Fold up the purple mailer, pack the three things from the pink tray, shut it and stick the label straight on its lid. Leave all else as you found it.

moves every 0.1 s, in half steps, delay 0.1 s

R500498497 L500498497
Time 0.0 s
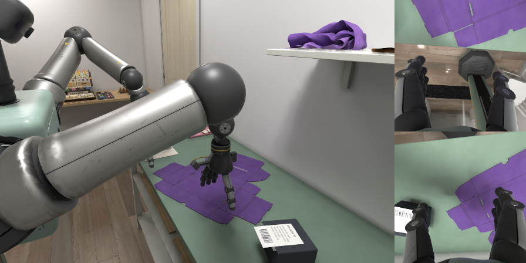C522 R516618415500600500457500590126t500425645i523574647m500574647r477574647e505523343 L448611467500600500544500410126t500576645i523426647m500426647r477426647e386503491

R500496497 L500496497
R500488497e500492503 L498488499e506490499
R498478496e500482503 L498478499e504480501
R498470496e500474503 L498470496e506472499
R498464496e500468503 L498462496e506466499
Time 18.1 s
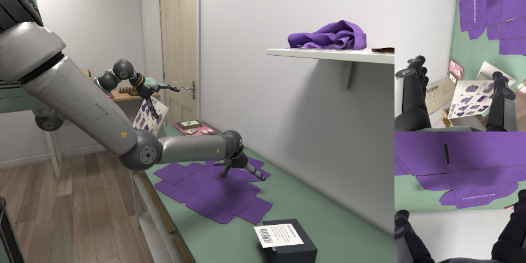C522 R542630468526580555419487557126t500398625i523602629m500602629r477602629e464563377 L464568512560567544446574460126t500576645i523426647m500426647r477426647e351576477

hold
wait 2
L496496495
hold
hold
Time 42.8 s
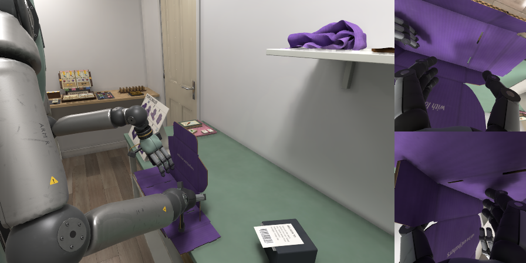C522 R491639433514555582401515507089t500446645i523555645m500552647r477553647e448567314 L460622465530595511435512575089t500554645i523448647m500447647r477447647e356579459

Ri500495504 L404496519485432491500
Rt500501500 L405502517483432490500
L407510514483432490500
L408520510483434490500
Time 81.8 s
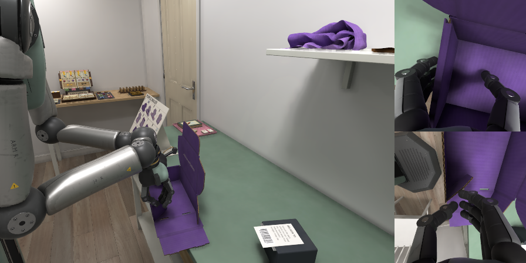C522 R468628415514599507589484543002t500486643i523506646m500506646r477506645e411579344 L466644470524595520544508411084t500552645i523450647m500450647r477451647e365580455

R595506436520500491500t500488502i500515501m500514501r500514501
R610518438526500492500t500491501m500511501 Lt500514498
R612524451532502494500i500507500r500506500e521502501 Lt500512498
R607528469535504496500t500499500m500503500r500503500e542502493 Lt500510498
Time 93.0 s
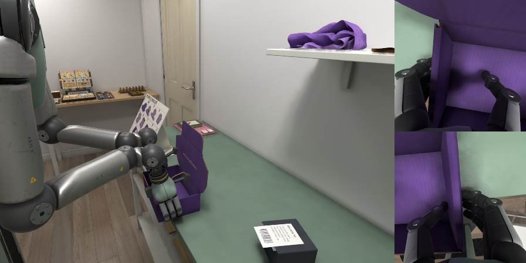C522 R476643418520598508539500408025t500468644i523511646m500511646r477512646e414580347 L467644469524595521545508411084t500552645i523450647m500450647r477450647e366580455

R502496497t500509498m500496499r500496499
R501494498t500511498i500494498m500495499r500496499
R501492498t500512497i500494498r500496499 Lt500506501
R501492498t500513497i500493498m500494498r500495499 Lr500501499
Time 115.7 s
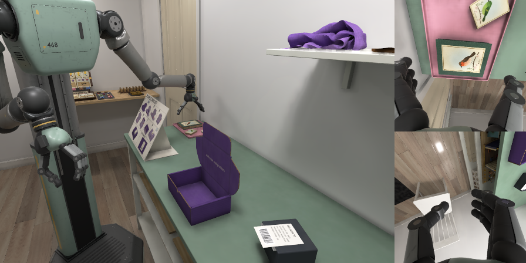C522 R406595397535591476593470521044t500468645i523530647m500530647r477530647e318572462 L489624656500600500410500457126t500593633i523409635m500408635r477408635e434555586

L492570499t500495503i500503503m500505503r500504502
L492578499t500498501i500500501m500502501r500502501
L493568500502502499500t500493504i500503502m500504502r500503502
L494554499t500498501m500502501r500501501
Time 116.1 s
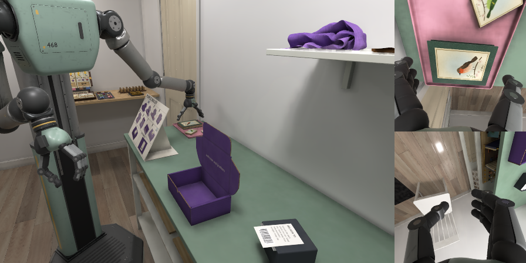C522 R406595397535591476593470521044t500468645i523530647m500530647r477530647e318572462 L488636656500600499410500457126t500591635i523410636m500411637r477411637e436554587

L496538498m500501501
L497518500t500494504i500505503m500504502r500503502
L499504498500500500500t500487507i500509505m500507504r500507504
Lt500504498i500499500m500499500r500499500
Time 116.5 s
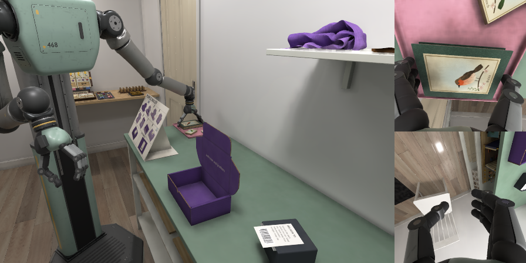C522 R406595397535591476593470521044t500468645i523530647m500530647r477530647e318572462 L487646656500600500409500458126t500588637i523413638m500414638r477413638e438551590

L497496500t500504498i500497498r500498499
Lt500501500i500499500m500499500r500499500
Lt500501500r500501501
Lt500497502i500503502m500505503r500505503
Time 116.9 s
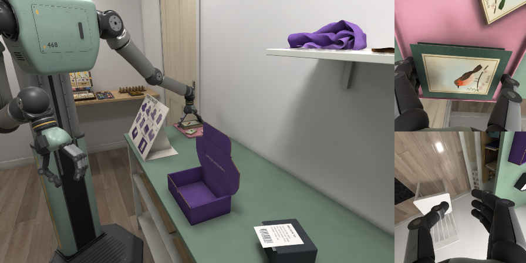C522 R406595397535591476593470521044t500468645i523530647m500530647r477530647e318572462 L487646656500600500409500458126t500587638i523413639m500414639r477414639e438551590

Lt500495503i500504503m500505503r500505503
Li500505503m500505503r500505503
Lt500501500i500504503m500499500r500499500
Lt500498501i500501500m500501500r500501500
Lt500493504i500502501m500503502r500504502
Lt500489506i500504502m500506503r500506503
L497494500t500490505i500505502
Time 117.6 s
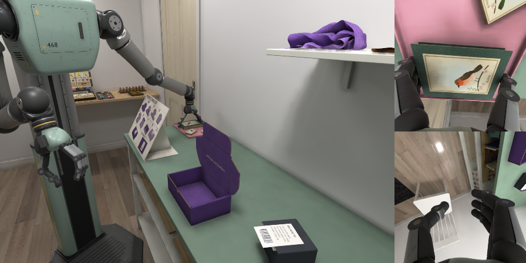C522 R406595397535591476593470521044t500468645i523530647m500530647r477530647e318572462 L487646656500600500409500457126t500585639i523416640m500416641r477416641e438551590

L497476500t500489505i500507503m500507503r500507503
L497452500
L501434492m500507503r500507503
L505426482500504500500i500505503
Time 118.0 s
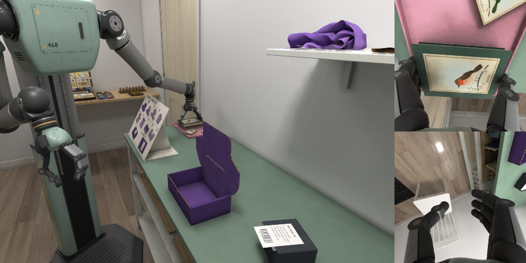C522 R406595398534591476593470521044t500468645i523530647m500530647r477530647e318572462 L487639656500600500410500457126t500584640i523417641m500417641r477418641e436553588

L510418469500506500500
L514410456500508500500
L520406445500510500500
L525406438500512500500
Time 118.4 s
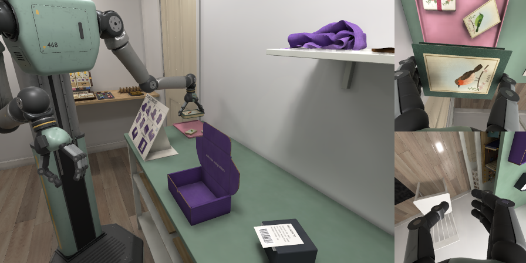C522 R406595397535591476593470521044t500468645i523530647m500530647r477530647e318572462 L490621648501600501407501462126t500584640i523417641m500417641r477418641e431559582

L531408429502514496500
L536418422504516492500
L540428414505518489500
L542436410506520488500e491512480
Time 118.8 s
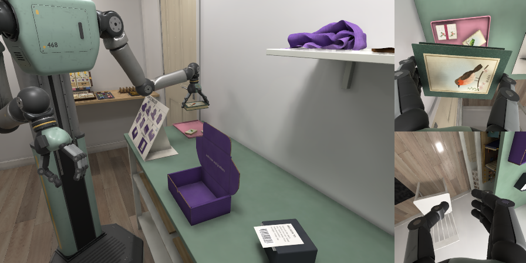C522 R406595397535591476593470521044t500468645i523530647m500530647r477530647e318572462 L498602632505600503404506473126t500584640i523417641m500417641r477418641e427563577

L543442407508522487500
L544442406509522484500
L544444406509520484500
L543446404509520484500
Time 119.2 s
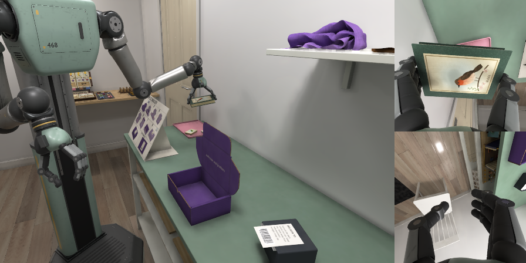C522 R406595397535591476593470521044t500468645i523530647m500530647r477530647e318572462 L507591614515599508402516488126t500584640i523417641m500417641r477418641e424566572

L538452400507522485500
L531458398506522484500
L525464392503524483500
L520472389501524484500
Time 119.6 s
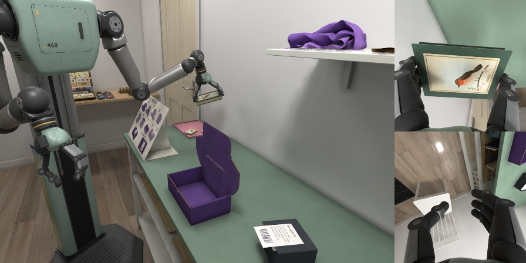C522 R406595397535591476593470521044t500468645i523530647m500530647r477530647e318572462 L517580589529595510404529507126t500584640i523417641m500417641r477418641e424567568

L518474385501524484500
L518476385501524484500
L515474385501526484500
L512474384501526484500e498504480
